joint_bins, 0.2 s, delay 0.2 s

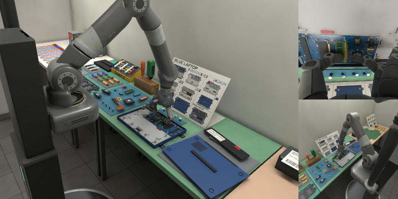R joints 11 41 5 113 -7 31 -109, 545 -44 19, -1 7 -100, -3 100 7, 27, tips 0 -26 158, 30 125 157, 0 24 160, -30 125 157. Torso joints 785. Base. Camera -224 -868 737, 56 68 -47, 79 -61 5

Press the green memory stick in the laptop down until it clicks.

128 130 128 127 128 126 128 47 128 128 128 128 128 128 128 128 128 128 128 128 128 128 128 128
